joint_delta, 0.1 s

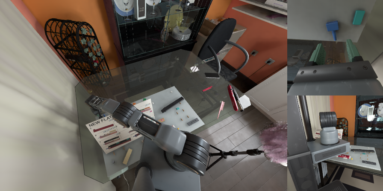R joints -72 82 39 1 59 21, 235 590 58, 0 -1 -100, -78 63 0, 58. Torso joints 565. Base. Head 12 58. Camera -13 181 831, 53 11 -84, 21 -98 0

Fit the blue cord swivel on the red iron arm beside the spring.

R501501498500501500500 B500500500
